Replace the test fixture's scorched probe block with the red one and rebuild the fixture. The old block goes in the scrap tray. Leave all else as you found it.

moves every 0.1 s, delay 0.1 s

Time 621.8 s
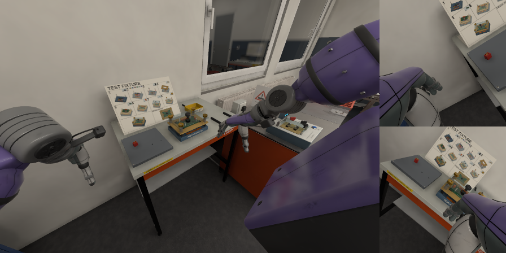C533 R539578345500600500432500573096t515488623i521606624m504606625r487607622e587477286 L421578313500600500568500427096t515512623i521394624m504394625r487393622e403550231 E457534

hold
R499500501
R496498503501501503500
R491496508503502507500
R485494514505503511500
R480490520507504515500
R476486524509506518500
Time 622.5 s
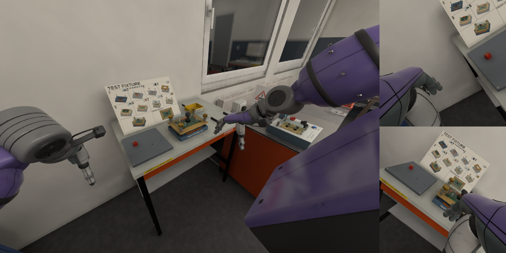C533 R534576349488599505435488575096t515488623i521606624m504606625r487607622e592483287 L421578314500600500568500427096t515512623i521394624m504394625r487393622e403550231 E457534

R473482529510508521500e522533509
R472479532510510522500e522541512
R472477535510512523500e520547516
R472476536508514523500e514550520
R470476535505515522500e507553525
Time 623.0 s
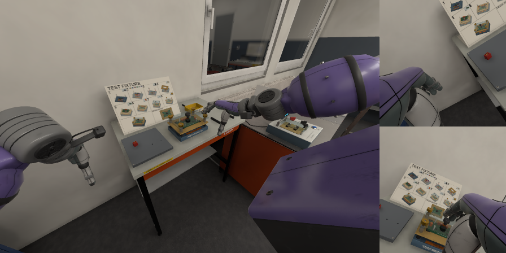C533 R520566365457587525457456579096t515488623i521606624m504606625r487607622e601499292 L421578313500600500568500427096t515512623i521394624m504394625r487393622e403550231 E457534

R468479531501514520500e498553529
R463481526498512517500e489550533
R456482520494510514500e480547537
R451485511491507509500e471539538
R446489502489503503500e463532539
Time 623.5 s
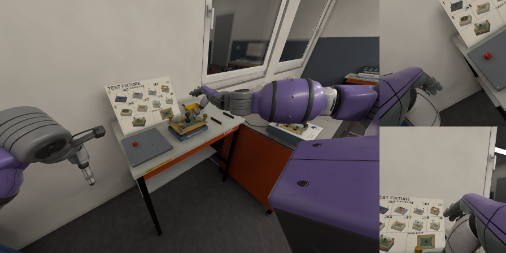C533 R500554381438569537494449586096t515488623i521606624m504606625r487607622e598526308 L421578314500600500568500427096t515512623i521394624m504394625r487393622e403550231 E457534

R448497495489499494500e458521537
R455508490491495484500e455513532
R462518487493491476500e456512527
R470525484494489473500
R475523482494487474500
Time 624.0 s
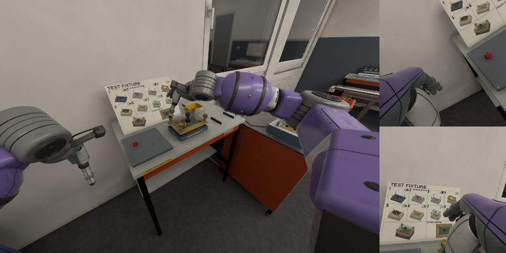C533 R476556377451585521483467593096t515488623i521606624m504606625r487607622e576537326 L421578313500600500568500427096t515512623i521394624m504394625r487393622e403550231 E457534

R479519479495485475500
R484515479495485478500e469505510
R487511480496485482500
R489509481496486485500
R492506485497490489500
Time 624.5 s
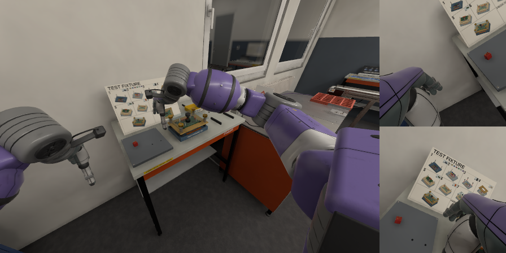C533 R466566366488599504450490586096t515488623i521606624m504606625r487607622e558540333 L421578314500600500568500427096t515512623i521394624m504394625r487393622e403550231 E457534

R495504490498493492500
R498501495499496496500
hold
R500500500
hold
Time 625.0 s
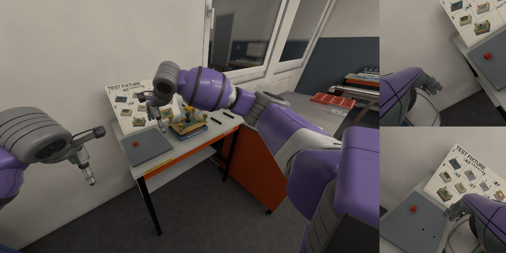C533 R465568361500600500439500580096t515488623i521606624m504606625r487607622e552540334 L421578314500600500568500427096t515512623i521394624m504394625r487393622e403550231 E457534

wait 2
B501498500
B502495499
B502491499
B503488498
B504486498
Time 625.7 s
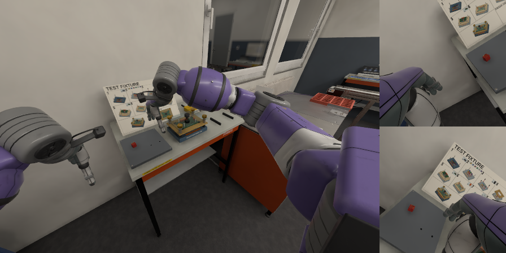C533 R465568361500600500440500580096t515488623i521606624m504606625r487607622e552540333 L421578314500600500568500427096t515512623i521394624m504394625r487393622e402550230 E457534

B505483497
B506480497
B507477497
B508475497
B509473496
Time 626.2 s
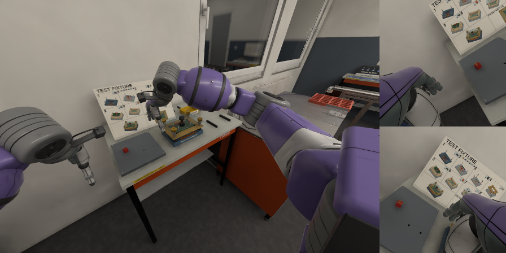C533 R465568361500600500440500580096t515488623i521606624m504606625r487607622e552540334 L421578314500600500568500427096t515512623i521394624m504394625r487393622e403550231 E457534

B509471495
B509468495
B510466495
B510465495
B511463494
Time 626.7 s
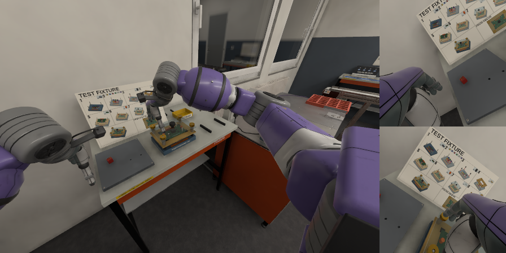C533 R464568361500600500440500580096t515488623i521606624m504606625r487607622e551540332 L421578314500600500568500427096t515512623i521394624m504394625r487393622e401550229 E457534

B511463494
B512461494
B512460495
B512460494
B512461494
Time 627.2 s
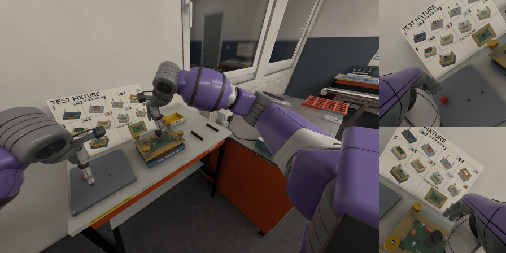C534 R464568361500600500440500580096t515488623i521606624m504606625r487607622e552540334 L421578313500600500568500427096t515512623i521394624m504394625r487393622e403550231 E457534

B512460494
B512459494
B512460494
B512462494
B511462494
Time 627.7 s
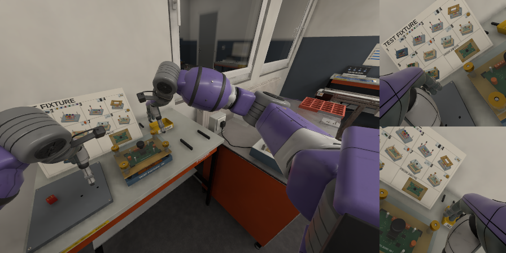C534 R464568361500600500440500580096t515488623i521606624m504606625r487607622e551540332 L421578313500600500568500427096t515512623i521394624m504394625r487393622e401550229 E457534

B511463495
B510465495
B510466495
B510468495
B510470496
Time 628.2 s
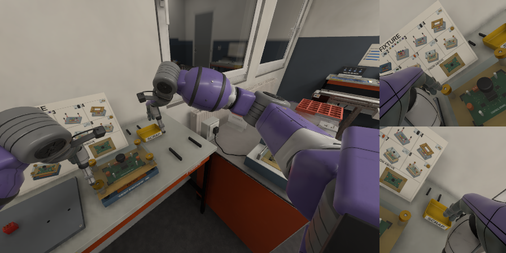C533 R464568361500600500440500580096t515488623i521606624m504606625r487607622e551540332 L421578314500600500568500427096t515512623i521394624m504394625r487393622e402550229 E457534

B508472496
B507475496
B507478496
B506480497
B505483498
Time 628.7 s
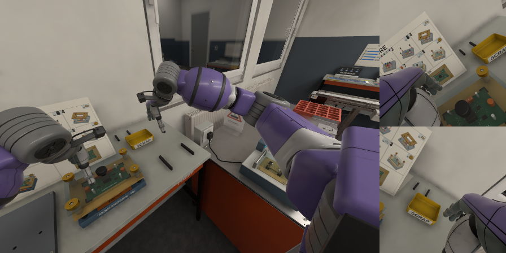C533 R464568361500600500439500580096t515488623i521606624m504606625r487607622e552540334 L421578313500600500568500427096t515512623i521394624m504394625r487393622e403550231 E457534

B505485498
B504488498
B502491499
B501494499
hold
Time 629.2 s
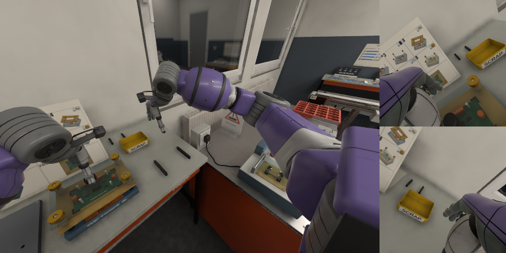C534 R464568361500600500440500580096t515488623i521606624m504606625r487607622e552540334 L421578313500600500568500427096t515512623i521394624m504394625r487393622e403550231 E457534

hold
hold
R500499500 L500499500
Re499502501 Le499501501
R500499500e498505501 L500499500e499504502
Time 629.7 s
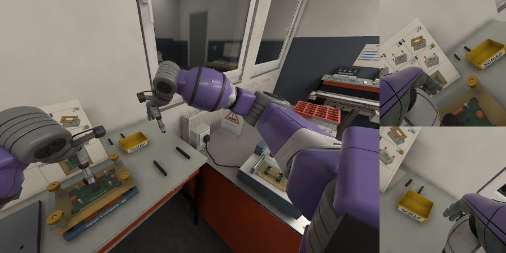C533 R465568361500600500440500580096t515488623i521606624m504606625r487607622e552539334 L421578314500600500568500427096t515512623i521394624m504394625r487393622e403549231 E457534

Re498508502 Le499507503
Re497509502 Le498507505
Re496512503 Le498509505
Re496512503 Le498509506
Re496511503 Le499509505
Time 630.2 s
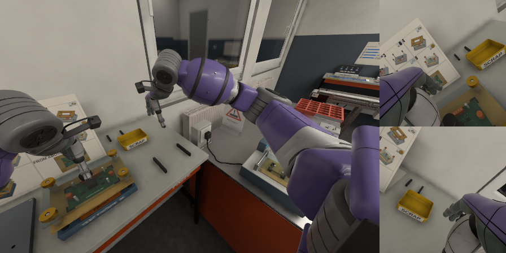C533 R466560360500600500439500580096t515488623i521606624m504606625r487607622e552536334 L422570312500600500568500427096t515512623i521394624m504394625r487393622e403546231 E457534

R500500500e496510502 L500500500e499508505
Re497508502 L500500501e499506504
R500501500 Le499505503
hold
hold
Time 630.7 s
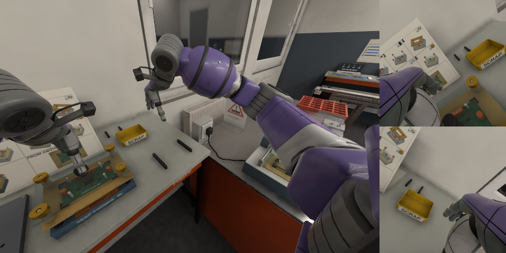C533 R467553359500600500440500580096t515488623i521606624m504606625r487607622e551534334 L423563311500600500568500427096t515512623i521394624m504394625r487393622e403542232 E457534

hold
hold
E503500
E520503
E550508
E585513
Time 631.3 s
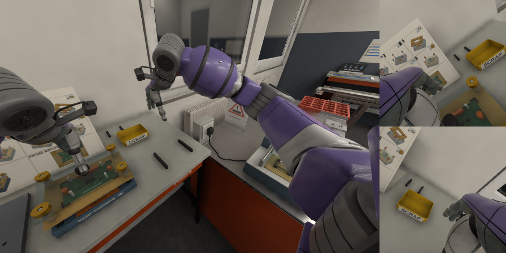C534 R469553359500600500441500581096t515488623i521606624m504606625r487607622e553534333 L425563313500600500567500425096t515512623i521394624m504394625r487393622e403542234 E458534

E611517
E621519
E614518
E590514
E555508
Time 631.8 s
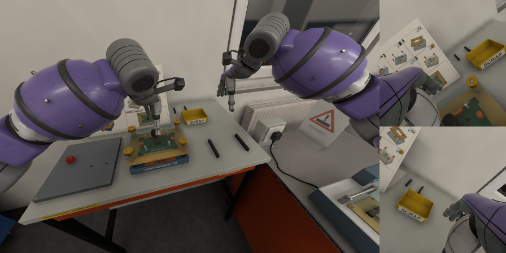C539 R546552355500600500496500600096t515488623i521606624m504606625r487607622e602532286 L484561341500600500514500401096t515512623i521394624m504394625r487393622e422541288 E492539

hold
hold
hold
hold
hold
hold
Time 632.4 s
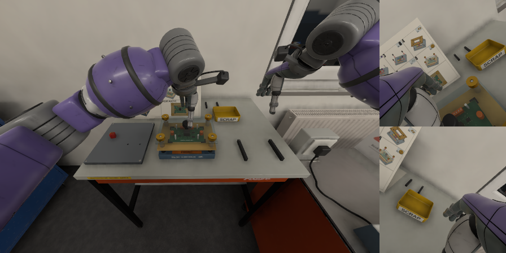C540 R563551348500600500510500600096t515488623i521606624m504606625r487607622e608532272 L499561342500600500500500400096t515512623i521394624m504394625r487393622e431540298 E500540

hold
Lr500502501
Li501500500m501500500r500525500
Li502500500m502500500r501555484
Li502500500r502559458
Lr502538446
Lr501511464
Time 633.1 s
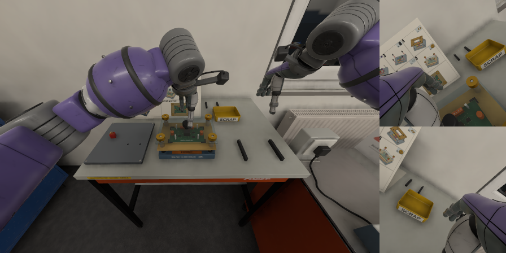C540 R563551348500600500510500600096t515488623i521606624m504606625r487607622e608532272 L499561342500600500500500400096t515512623i523394624m506394625r489455593e431540298 E500540

Lr501502484
Lr501500495
hold
Rr500498500 Lr500500499
Ri501500500m501500500r500475500
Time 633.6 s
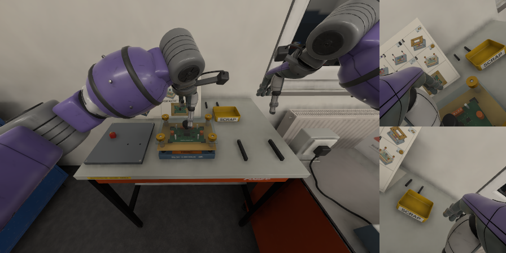C540 R563551348500600500510500600096t515488623i521606624m504606625r488606622e608532272 L499561342500600500500500400096t515512623i523394624m506394625r490459566e431540298 E500540

Ri502500500m502500500r501445484
Ri502500500r502441459
Rr502462446
Rr501489464
Rr501498484
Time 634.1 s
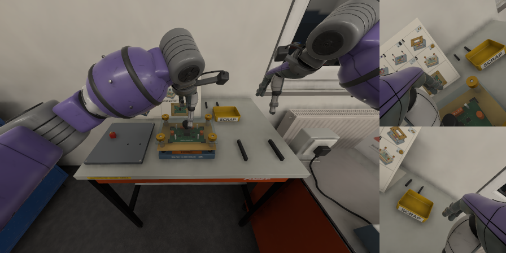C540 R563551348500600500510500600096t515488623i523606624m506606625r489540575e608532272 L499561342500600500500500400096t515512623i523394624m506394625r490460566e431540298 E500540

Rr501500495
R499500501500501500500t500503501i501494501m500497500 L499500499500502500500t500497501i501506501m500503500
R492500502500506500500t500509501i501488501m500491500 L495500497500508500500t500491501i501512501m500509500
R482500504500511500500t500512501i500486501m500488500 L489500494500515500500t500488501i500514501m500512500
R468500507500513500500t500512500i500488500m500488500 L480500489500518500500t500488500i500512500m500512500
